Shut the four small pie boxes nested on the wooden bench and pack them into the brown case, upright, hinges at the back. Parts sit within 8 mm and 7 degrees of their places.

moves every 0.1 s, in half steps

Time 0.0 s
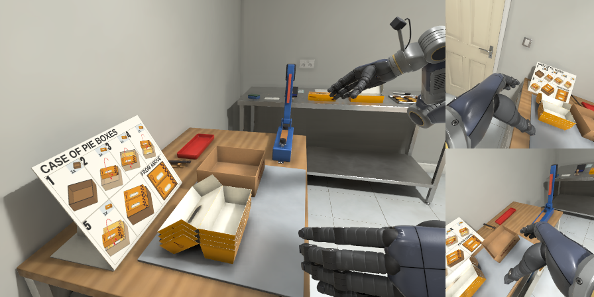C524 R587544446425564483484509598096t515488623i521606624m504606625r487607622l472604602e669565466 L538559311466552579594518528096t515512623i521394624m504394625r487393622l472396602e613608288

R502498498 L502498498
R502494498 L502494498
R502482498e500484500 L502484498e500484500
R502466498e500468500 L502468498e502468500
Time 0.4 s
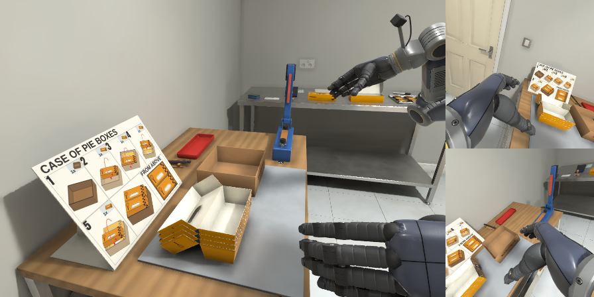C524 R586541446425564482484509598096t515488623i521606624m504606625r487607622l472604602e669563466 L538556311467552579594518528096t515512623i521394624m504394625r487393622l472396602e613606288

R504452498e498454502 L504452498e498456500
R504448498e494450504 L504448498e492452500
R502450498e496452502 L502450498e494454500
R502456498e498456500 L500456498e498458500
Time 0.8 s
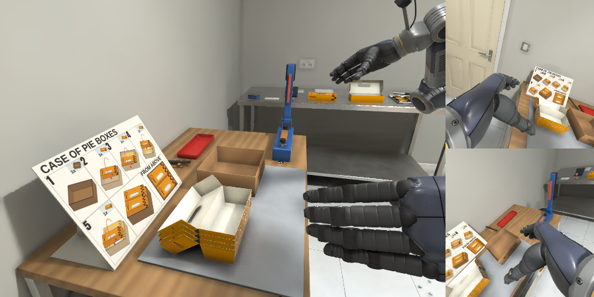C524 R587531446425564482484509598096t515488623i521606624m504606625r487607622l472604602e668552466 L538545311467552579594518528096t515512623i521394624m504394625r487393622l472396602e612596288

R502458498e500460500 L502460498e502460500
R502458498e498458500 L502458498e500460500
R502458496e498460500 L504458498e500460500
R504466496e502468498 L502468498e508464502
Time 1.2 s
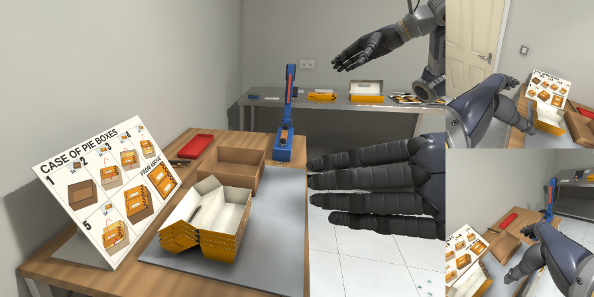C524 R586522446425564482484509598096t515488623i521606624m504606625r487607622l472604602e668543466 L538537311466552579594518528096t515512623i521394624m504394625r487393622l472396602e611587288

R504482498e506484494 L502482498e514478502
hold
hold
L502500498
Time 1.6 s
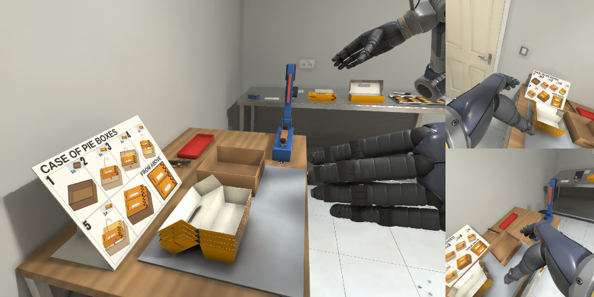C524 R587521446425564482484509598096t515488623i521606624m504606625r487607622l472604602e669541466 L538536311466552579594518528096t515512623i521394624m504394625r487393622l472396602e613584288

hold
hold
Rt509505502i500504498m500501500
Rt540529500i501512494m500511498r500505499l500501499
R502498498t558560485i504528483m500526493r498515494l497504497
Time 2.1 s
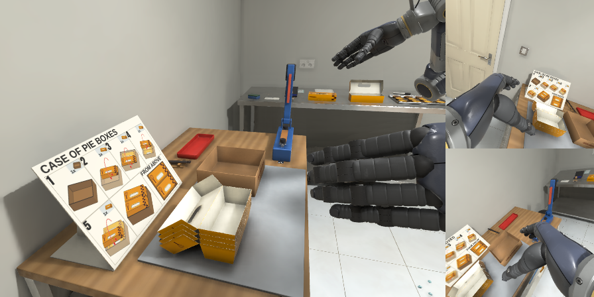C524 R587521446425564482484509598096t529495625i521608623m504609625r487608621l472604602e669541466 L538536311466552579594518528096t515512623i521394624m504394625r487393622l472396602e613584288

Rt547584465i505535474m500534486r497523488l493512491
Rt506587453i505529476m501530483r496526484l489518485
Rt482559465i502513487m501521484r497517488l491516485
Rt483526484r498514488l494510488
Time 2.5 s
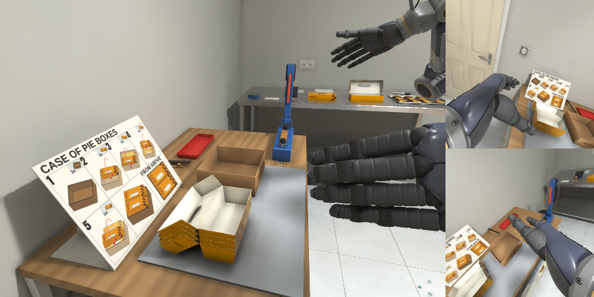C524 R586521446425564482484509598036t569594579i526642599m505648607r483637606l462620590e669541466 L538536311467552579594518528096t515512623i521394624m504394625r487393622l472396602e613584288

Rt492506498i500489509m500501499r499507493l498502496
Rt498495507i498445521m500465521r500489508l499499501
Rt494483517i495408497m500410513r504435520l504468517
Rt485473521i495417457m501395468r507400489l513428505
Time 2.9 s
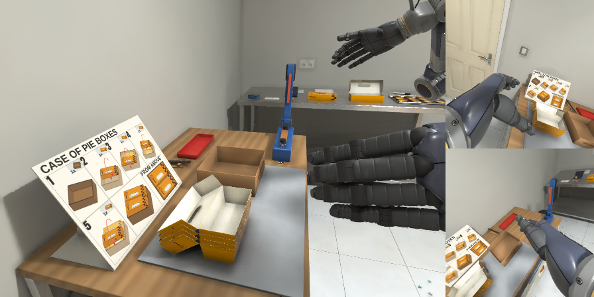C524 R586521446425564482484509598000t559594585i524585618m505610626r484620615l461614594e669541466 L538536311466552579594518528096t515512623i521394624m504394625r487393622l472396602e613584288

Rt476473517i496457446m501430440r506416447l517421471
Rt481484508l509451453
Rt489491503i500500490l506487465
Rt498495501i500500497m500500494l503500488
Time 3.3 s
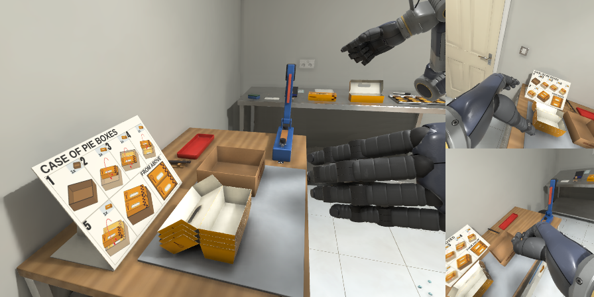C524 R587521446425564482484509598000t536569601i520542565m506540566r490536563l477536560e669541466 L538536311466552579594518528096t515512623i521394624m504394625r487393622l472396602e613584288

Rt499496501r500501495l501501495 Lt500499500i500501500m500502500r500502500l500501501
R488512498494496508500l501501496 L498512508494504508500t500490501i500510501m500510500r500510500l500507504
R466530496486490518500 L494530522484510516500t500488501i500513501m500512500r500512500l500508504
R456540498480486524500 L492540532480514522500t500485501i500514501m500512500r500512500l501508504
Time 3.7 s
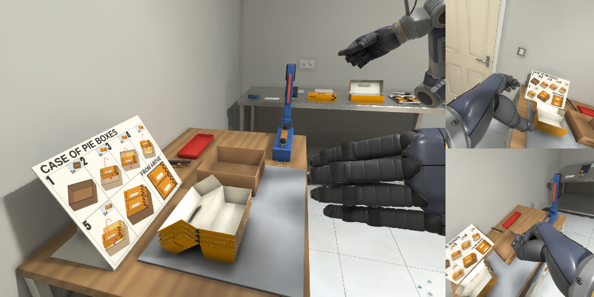C524 R583524446422558477480513597000t535565602i520542564m506540564r490537559l478537555e669549462 L537539313466554577594525524085t515503624i521404625m504402625r488402622l472401605e617586289

R452542498480486526500 L490542534480514524500t500487500i500512500m500512500r500512500l501509503
R452542498480486526500e482616418 L490544532480514524500t500488500i500511500m500512500r500512500l500508503
R454542496480486526500e480606408 L490544532478514524500t500488500i500510500m500512500r500512500l500509502
R452544496480486526500 L490544530478514524500t500488500i500512500m500512500r500512500l500514501
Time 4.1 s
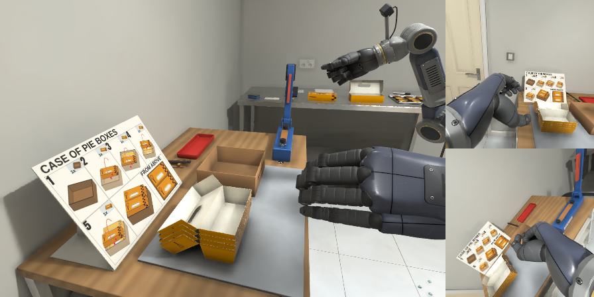C524 R571532445416537460466523591000t535565602i520542564m506540564r490537559l478537555e666573446 L534549321464560571590544508055t515488624i521418626m504417625r488417622l472412609e626590290

R452544496480486526500 L492542530480514522500t500490500i500512500m500512500r500512500l500512500
R452542496480486526500 L492542532480514522500t500491500i500513500m500512500r500512500l500510499
R452542498480486526500 L492542534480514524500t500491500i500506500m500505500r500505500l500510500
R452544498478486526500 L492542534480514524500t500497500i500505500m500505500r500505500l500505500
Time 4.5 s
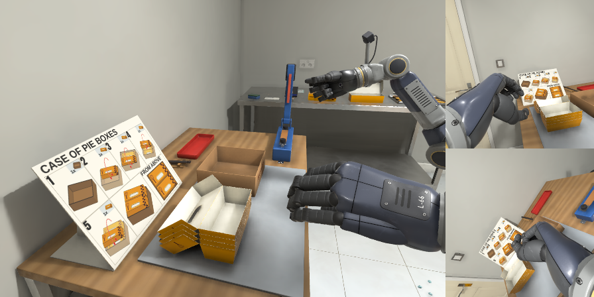C524 R560541444417514446451528583000t535565602i520542564m506540564r490537559l478537555e664586428 L532559328461565566580559490029t515476625i521433626m504431625r488431622l472427609e631591290

R452544496478486526500 L490544532478512524500t500497500m500504500r500503500l500505500
R450544494480486524500 L490544532478514524500t500496499i500504499m500502499r500503500
R450544496480486524500 L492544532480514522500t500499500i500500499m500501500l500501500
R450542496480486526500 L492542532480514522500t500499500i500499500
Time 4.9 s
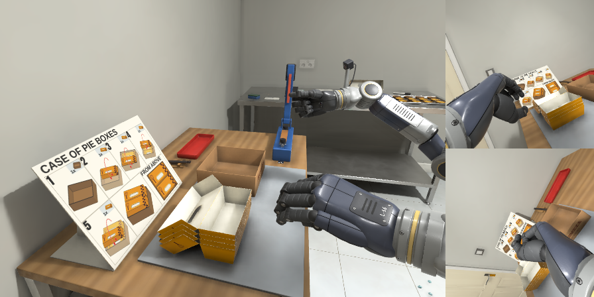C524 R549550443423489437437530572000t535565602i520542564m506540564r490537559l478537555e662589419 L529569335456567559567569472022t515472624i521436625m504434625r488434622l472432609e634592290

R450542496478486526500 L492542532478514524500
R450544496478486524500 L492542534478514524500t500499500m500501500
R450544496480486524500 L492544532478514524500
R450542494480486524500 L494530522486510516500l500501500
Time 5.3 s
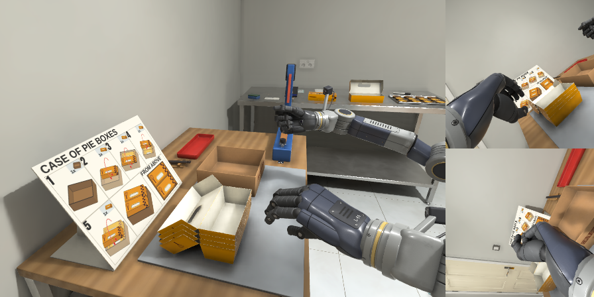C524 R538559442435465432424527559000t535565602i520542564m506540564r490537559l478537555e656589420 L526578343450568553550573454023t515472624i521434626m504435625r488434622l472432609e634592290

R450542494480488524500 L498512508494504506500
R464528496486492518500
R488508498494498508500
R502498498
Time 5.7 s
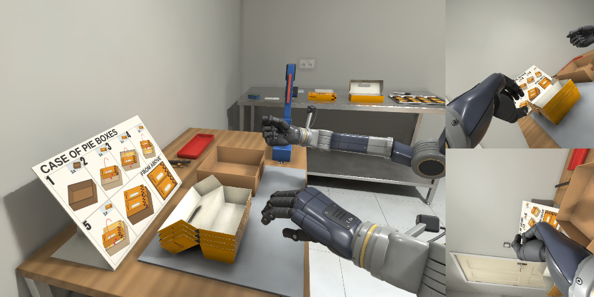C524 R530565442445450433417523551000t535565602i520542564m506540564r490537559l478537555e647588422 L526580344449568552548573451022t515472624i521434626m504435625r488434622l472432609e633592290

hold
R504498498500500500500
hold
hold
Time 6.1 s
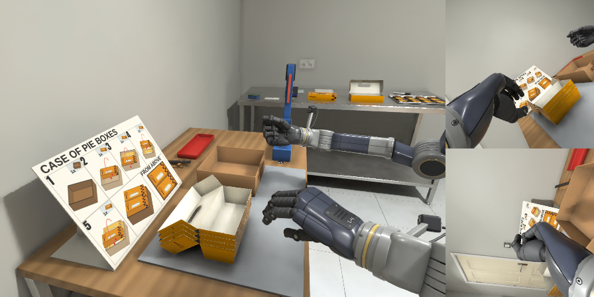C524 R530565442445450433417523551000t535565602i520542564m506540564r490537559l478537555e648588422 L526580344449568552548573451022t515472624i521434626m504435625r488434622l472432609e633592290

L502498496
hold
hold
hold
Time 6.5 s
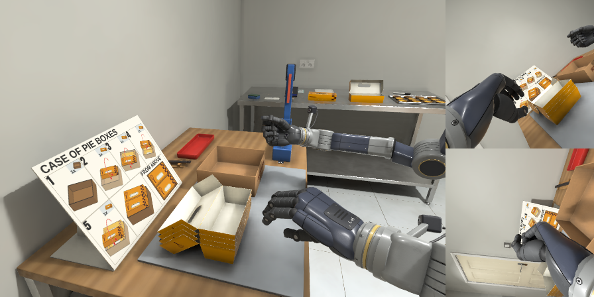C524 R530565442445450433417523551000t535565602i520542564m506540564r490537559l478537555e648588422 L526580344449568552548573451022t515472624i521434626m504435625r488434622l472432609e633592290

hold
B500499501
B500495503
B500488508
B499479513
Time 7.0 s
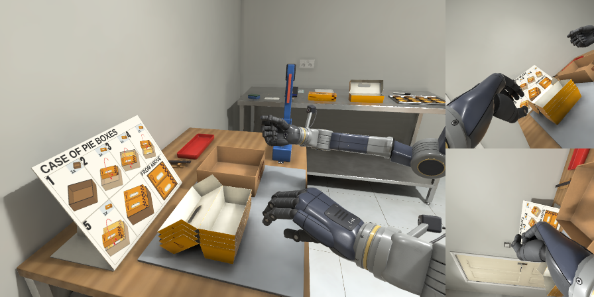C524 R529565442445451432417523550000t535565602i520542564m506540564r490537559l478537555e647588424 L526580344448568552548573452022t515472624i521434626m504435625r488434622l472432609e634592292

B499472518
B499465523
B500458527
L502498502 B500452531
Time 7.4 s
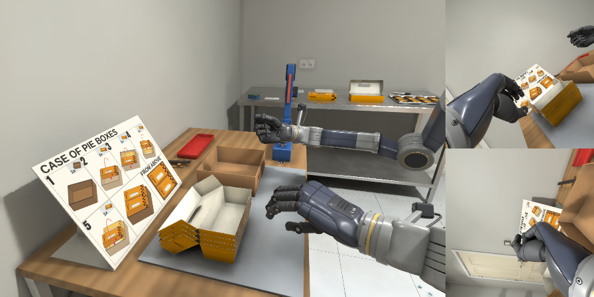C524 R524565447450450429414523545000t535565602i520542564m506540564r490537559l478537555e643588437 L528580349445568548551573455022t515472624i521434626m504435625r488434622l472432609e639592304

R500500502 B500447534
B500443537
B500440539
B500437541
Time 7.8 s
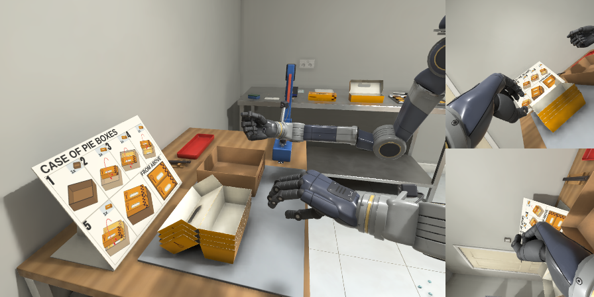C524 R515565454458450424409523535000t535565602i520542564m506540564r490537559l478537555e633588458 L529580358440568542556573461022t515472624i521434626m504435625r488434622l472432609e644592325

B500435542
B500434542
B500435542
B500436542
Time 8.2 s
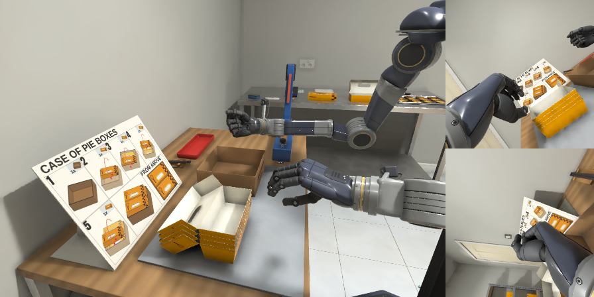C524 R503565462469450419405523523000t535565602i520542564m506540564r490537559l478537555e620588480 L529580368435568533561573468022t515472624i521434626m504435625r488434622l472432609e648592350

B500438541
B500440539
B499445536
B499450532
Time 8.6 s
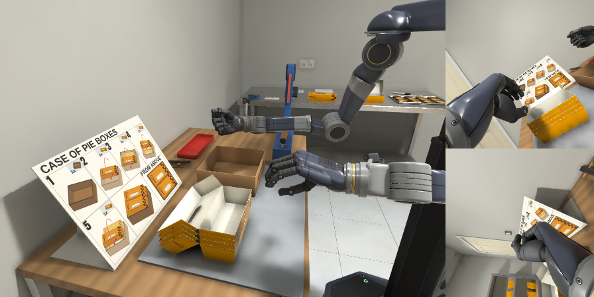C524 R491565467479450416403523511000t535565602i520542564m506540564r490537559l478537555e605588499 L529580377432569525564573476022t515472624i521434626m504435625r488434622l472432609e649592373

B500455529
B500461525
B499468521
B499475516
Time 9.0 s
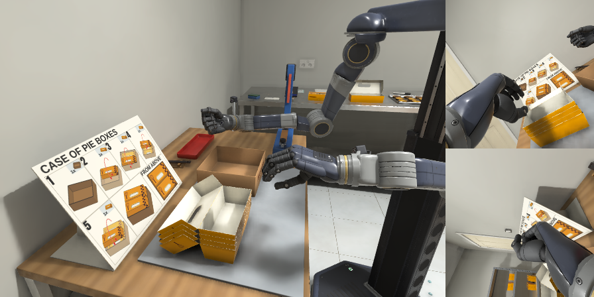C524 R483565470485450415403523504000t535565602i520542564m506540564r490537559l478537555e595588511 L527580383430569520566573481022t515472624i521434626m504435625r488434622l472432609e648592389

B500483511
B500491506
hold
hold
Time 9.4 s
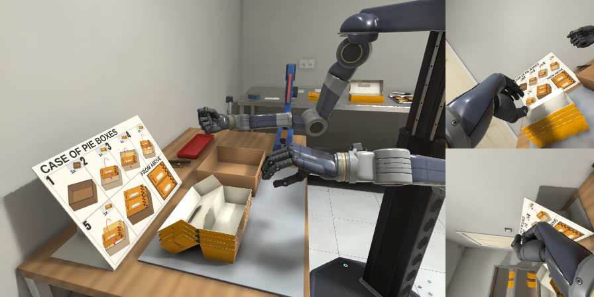C524 R480565470487450414403523501000t535565602i520542564m506540564r490537559l478537555e591588514 L527580384429568518566573483022t515472624i521434626m504435625r488434622l472432609e647592393

hold
hold
hold
hold
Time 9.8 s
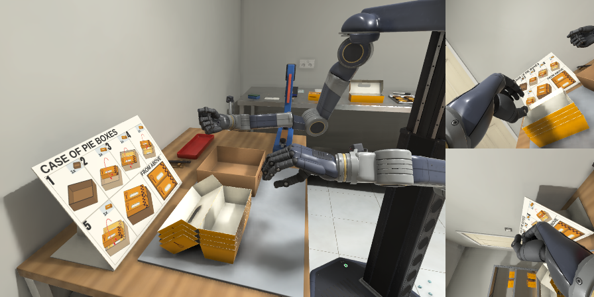C524 R481565470487450414403523501000t535565602i520542564m506540564r490537559l478537555e591588514 L527580384429568519566573483022t515472624i521434626m504435625r488434622l472432609e647592393

hold
hold
L490508504496504486500
L474516508490510474500
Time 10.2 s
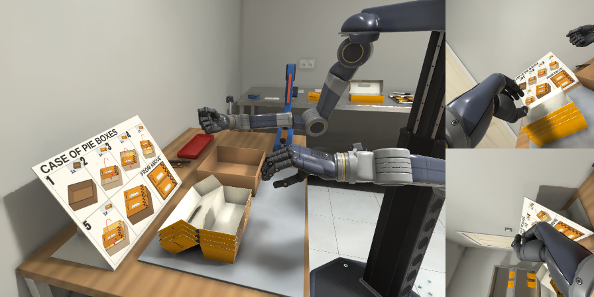C524 R481565470487450414403523501000t535565602i520542564m506540564r490537559l478537555e591588514 L527581385433572519569570481022t515472624i521434626m504435625r488434622l472432609e645591392

L468520508488512468500
L468522508488510468500
L470520510488510468500
L470520510488510468500
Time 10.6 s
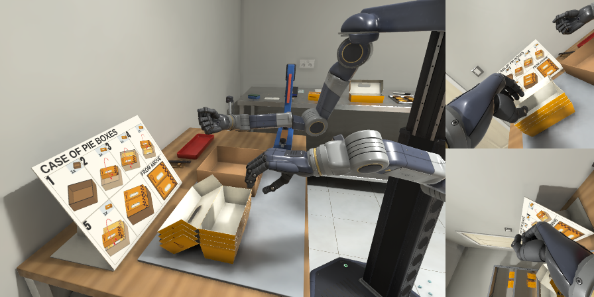C524 R480565470487450414403523502000t535565602i520542564m506540564r490537559l478537555e591588514 L520587387454587516581549469022t515472624i521434626m504435625r488434622l472432609e632586385

L470518508488510468500
L470520510488510468500
L470520510486510468500
L472520510488510472500
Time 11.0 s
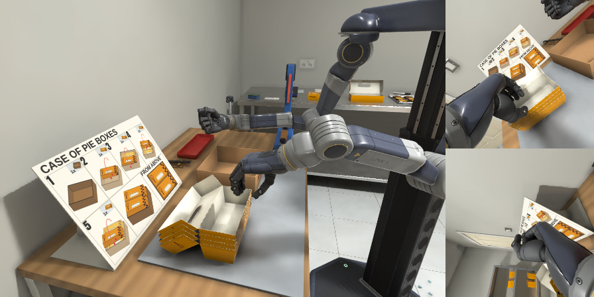C524 R481565470487450414403523502000t535565602i520542564m506540564r490537559l478537555e591588514 L513592388478597510588524459022t515472624i521434626m504435625r488434622l472432609e617576381

L484510506494506484500
L498502502498502494500
hold
hold
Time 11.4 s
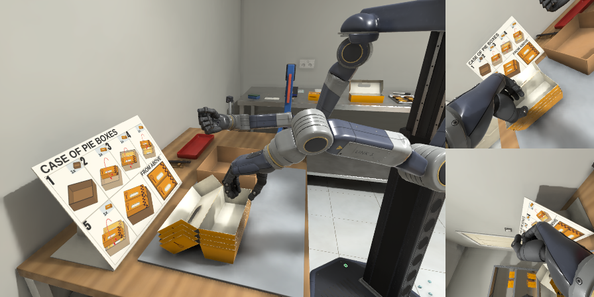C524 R481565470487450414403523501000t535565602i520542564m506540564r490537559l478537555e592588514 L511594389486599508588516455022t515472624i521434626m504435625r488434622l472432609e613572380

hold
hold
L504518498
L506536496
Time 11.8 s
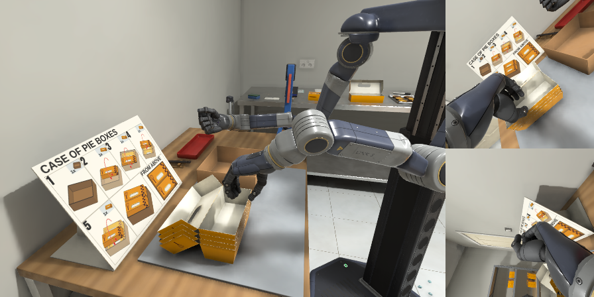C524 R481565470487450414403523501000t535565602i520542564m506540564r490537559l478537555e591588514 L511595389486599507588516456022t515472624i521434626m504435625r488434622l472432609e613572380

L506540496
L504532498498500500500
L504528500
L502522500
